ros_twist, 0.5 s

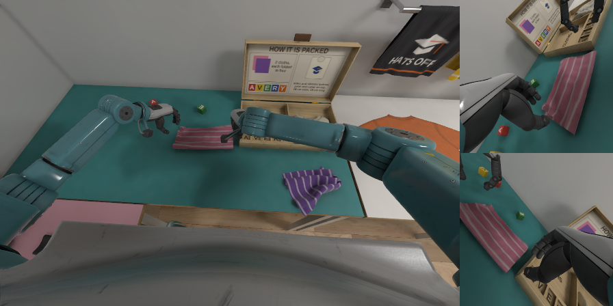R 509 -1 893, 7 3 -100, 96 26 7, 31, tips 15 24 124, 21 70 125, 4 70 125. L 528 257 882, 6 -4 -100, -87 50 -7, 38, tips 15 -21 124, 21 -73 125, 4 -73 125. Base. Head 3 60. Camera 111 4 1419, 50 3 -87, 6 -100 0

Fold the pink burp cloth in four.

right_twist: {linear: {x: 0.001, y: 0.018, z: -0.028}, angular: {x: -0.02, y: 0.01, z: -0.10}}
right_gripper: {position: 0.027}
right_thumb: {thumb_x: 0.001, thumb_y: 0.010, thumb_z: -0.001}
right_index: {index_x: 0.000, index_y: -0.007, index_z: -0.001}
right_middle: {middle_x: 0.000, middle_y: -0.002, middle_z: 0.000}
left_twist: {linear: {x: -0.009, y: -0.005, z: -0.025}, angular: {x: 0.01, y: 0.01, z: 0.24}}
left_gripper: {position: 0.028}
left_thumb: {thumb_x: 0.000, thumb_y: -0.013, thumb_z: 0.000}
left_index: {index_x: 0.000, index_y: 0.008, index_z: 0.000}
left_middle: {middle_x: 0.000, middle_y: 0.010, middle_z: 0.000}
cmd_vel: {linear: {x: 0.000, y: 0.000}, angular: {z: 0.000}}
head: {pan: 0.00, tilt: 0.00}
